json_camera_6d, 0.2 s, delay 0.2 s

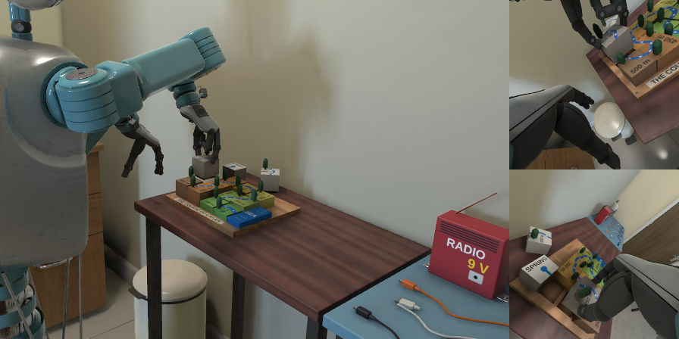R -130 -36 1422, -5 94 33, 68 27 -68, 30, tips 15 15 124, 15 77 125, 7 45 63. L -303 6 1452, -16 97 20, -62 6 -78, 96, tips 15 12 123, 21 -106 124, 4 -106 125. Base. Camera 559, 5 -94 -33
{"right": {"position": [-0.130, -0.036, 1.422], "rotation": [0.735, -0.188, 0.651, 0.676, 0.274, -0.684], "gripper": 0.030, "thumb": [0.015, 0.015, 0.124], "index": [0.015, 0.077, 0.125], "middle": [0.007, 0.045, 0.063]}, "left": {"position": [-0.303, 0.006, 1.452], "rotation": [0.765, 0.248, -0.595, -0.625, 0.060, -0.778], "gripper": 0.096, "thumb": [0.015, 0.012, 0.123], "index": [0.021, -0.106, 0.124], "middle": [0.004, -0.106, 0.125]}, "base": [0.000, 0.000, 0.000]}

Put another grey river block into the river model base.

{"right": {"position": [-0.128, -0.029, 1.424], "rotation": [0.729, -0.193, 0.657, 0.683, 0.273, -0.678], "gripper": 0.015, "thumb": [0.016, 0.032, 0.122], "index": [0.016, 0.060, 0.122], "middle": [0.007, 0.045, 0.063]}, "left": {"position": [-0.303, 0.006, 1.452], "rotation": [0.765, 0.247, -0.595, -0.625, 0.060, -0.778], "gripper": 0.096, "thumb": [0.015, 0.012, 0.123], "index": [0.021, -0.106, 0.124], "middle": [0.004, -0.106, 0.125]}, "base": [0.000, 0.000, 0.000]}
